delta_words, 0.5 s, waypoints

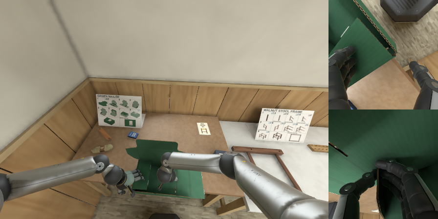R 46 859 275, 19 94 29, -83 -1 56, 0, tips 0 -16 145, 23 -5 141, 0 0 145, -23 1 146. L -187 791 203, 17 98 10, -76 19 -63, 105, tips 0 62 145, 23 -61 147, 0 -61 146, -23 -63 146. Base. Head 0 43. Camera 1662, 0 68 73, 100 0 0

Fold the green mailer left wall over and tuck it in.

R right 4 down 8 near 2 tipright 1t500514494i500500503m500496498r500494497 L left 16 down 2 away 10 tipaway 1 cw 21 tipleft 2 close 2t500500500i500501500m500501501r500507502 B500500500
